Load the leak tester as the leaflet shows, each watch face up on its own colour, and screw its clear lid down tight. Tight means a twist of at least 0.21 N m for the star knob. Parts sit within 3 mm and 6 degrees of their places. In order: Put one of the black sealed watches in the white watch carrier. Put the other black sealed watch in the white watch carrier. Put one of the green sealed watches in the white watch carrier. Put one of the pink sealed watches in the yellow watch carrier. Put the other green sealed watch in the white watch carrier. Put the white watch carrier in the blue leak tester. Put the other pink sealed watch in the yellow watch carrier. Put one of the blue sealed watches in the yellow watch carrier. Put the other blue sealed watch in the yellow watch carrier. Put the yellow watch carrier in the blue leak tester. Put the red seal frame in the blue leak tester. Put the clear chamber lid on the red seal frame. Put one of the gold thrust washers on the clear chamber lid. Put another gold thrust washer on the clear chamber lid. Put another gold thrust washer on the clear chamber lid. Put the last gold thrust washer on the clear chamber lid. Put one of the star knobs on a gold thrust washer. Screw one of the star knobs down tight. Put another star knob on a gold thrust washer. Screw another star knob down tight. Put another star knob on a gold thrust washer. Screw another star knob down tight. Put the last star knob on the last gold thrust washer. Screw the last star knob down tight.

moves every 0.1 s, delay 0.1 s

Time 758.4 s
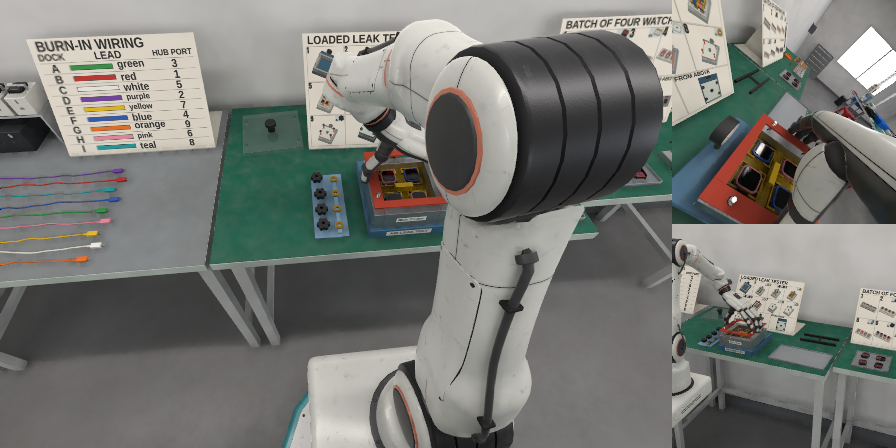C553 R545643391503600498600498509136t521471666i530664668m506664670r482664664l460651643e533534293 E494554

R501505499
R501504499t498502501i500487505
R500504499
R500504499
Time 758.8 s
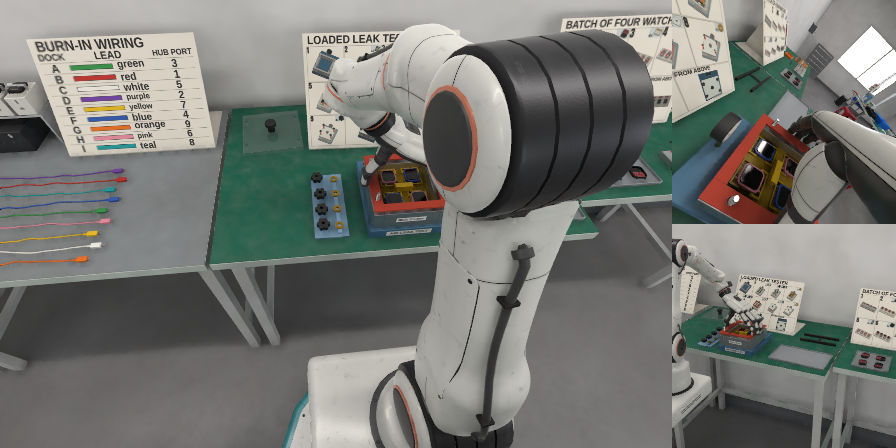C553 R545645391503600498600498509136t521470667i530664668m506664670r482664664l460651643e533534294 E494554

R500505500
R500505500m500492502r500500499
R500505500l501498501
Rm500493502r500498501l502498501
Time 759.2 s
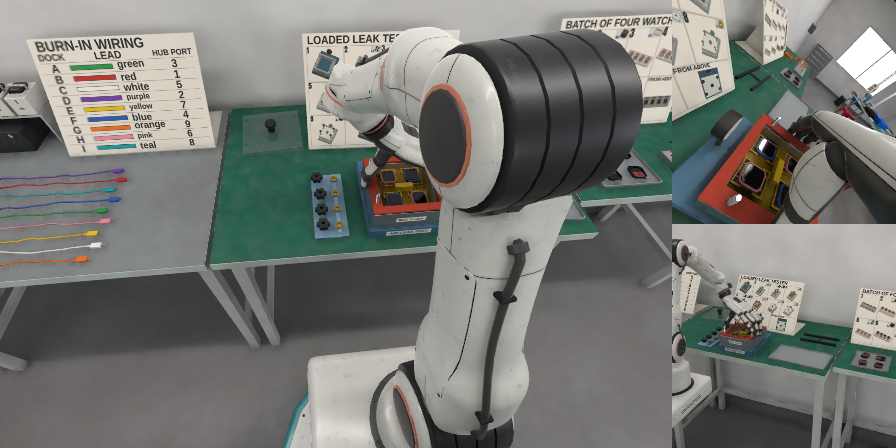C553 R545647391503600498600497509136t521470667i530664669m506664670r482664664l459654642e532534296 E494554

R500499499500500500500r500499500
R500499500
R499500500501500501500
hold
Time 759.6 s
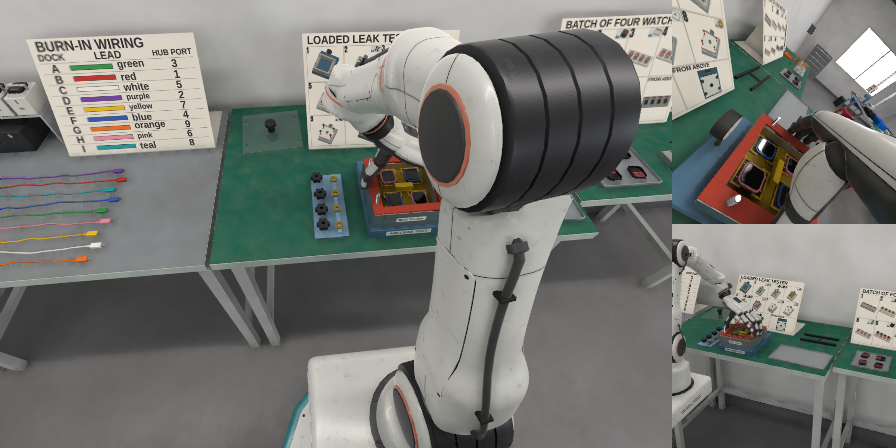C553 R546647391504600498600497509136t522470667i530664669m506664671r482663664l459653642e532535296 E494554

hold
hold
R500499500500500500500t499503500i499488504m499494501r500501500l502498501
hold
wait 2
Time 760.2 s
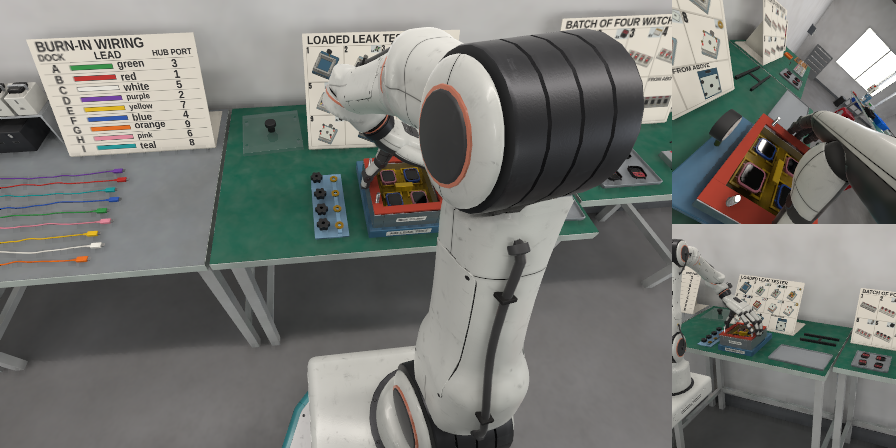C553 R546647391504600498600497509136t522470666i530663668m506664670r482664663l459652643e532534296 E494554

R500500500t497503501i499490504m499495501l502501500
R499500500t498501501i500496502m500498501l501500500
R499500500501500501500t500500499i500501500m500501500l500499500
R499500500t501499499i500501499m500501499r500501499l501499501
Rt501498498i500501498m500501498r500503498l501500500
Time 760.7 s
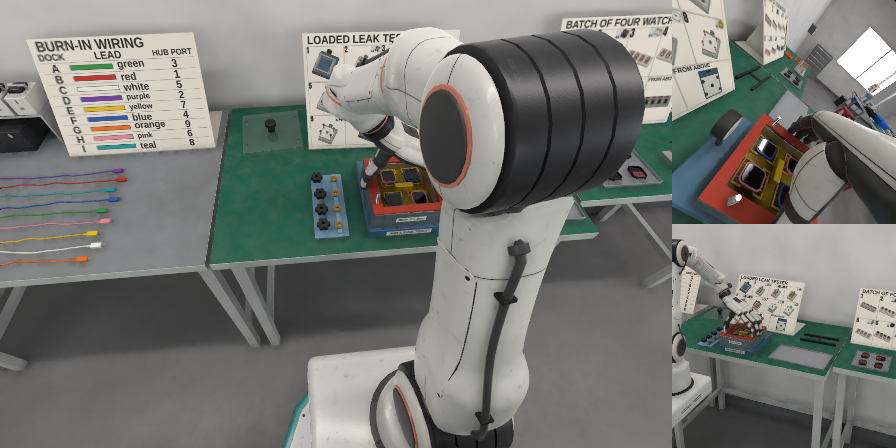C553 R545647391503600498600497509136t521469667i530665668m506665670r482664663l459654641e532534295 E494554

Rt500498498i500502498m500502498r500504497l501501500
Rt500495497i500505496m500505496r500505496l501503497
Rt499492496i500507494m500507493r500507494l502509492
Rt499494498r500505496l501517485
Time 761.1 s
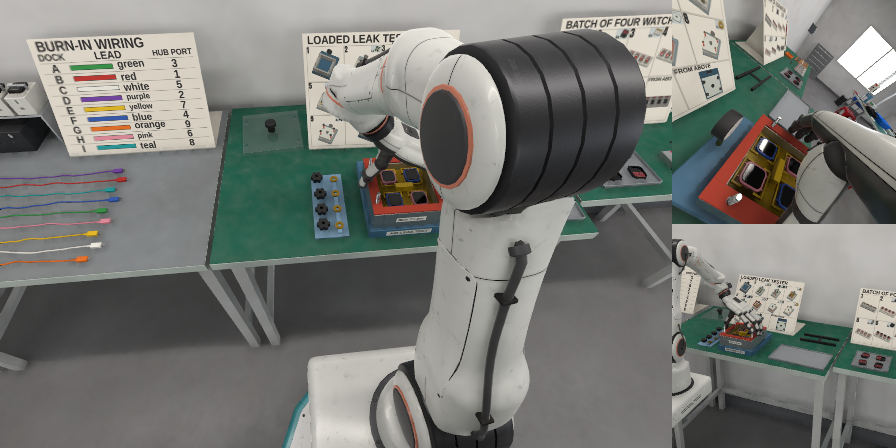C553 R545647391503600499600497509136t522466664i530667665m506668667r482668660l459655641e532534295 E494554

Rt499497498i500502497l501517483
Rm500500499l499509492
Rl500502498
R501498499t500498499l500499500
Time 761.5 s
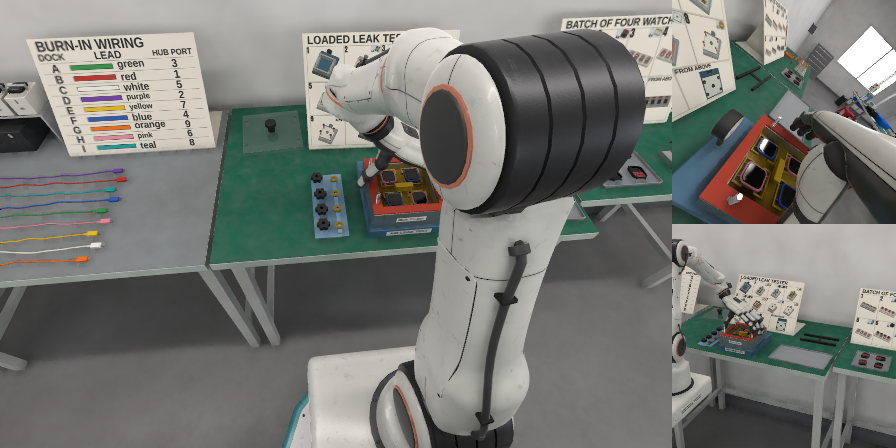C553 R545647391503600499600497509136t521462662i530672660m506673661r482673656l459670628e532534295 E494554

R501491499l500499501
R501482499
R500476500
R500476500
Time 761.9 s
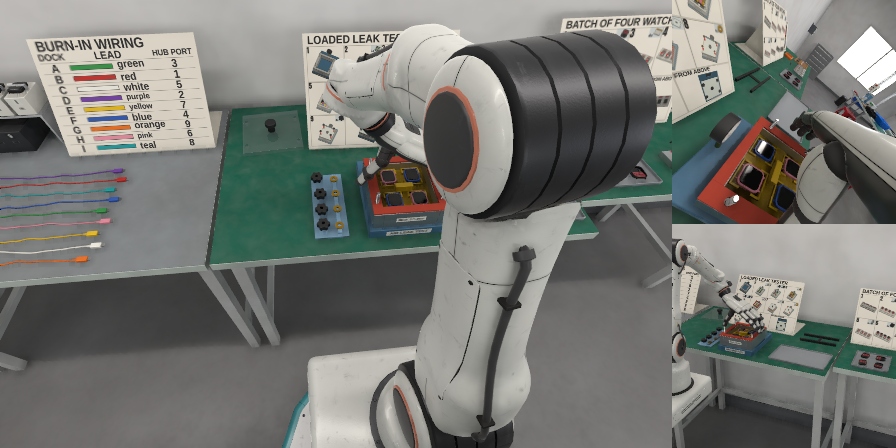C553 R545643391503600499600497509136t521460661i530672660m506672661r482673656l459669628e533534293 E494554

R500484499
R501494499
hold
hold
